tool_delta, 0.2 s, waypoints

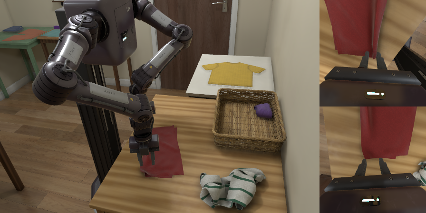R -107 746 749, 1 100 0, 100 -1 3, 37. L -121 778 1036, 10 99 0, -99 10 -3, 22. Base. Camera 820, -4 54 84, 100 8 0

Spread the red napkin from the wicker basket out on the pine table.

R514588504500500500503 L509425480498500500511 B500499500
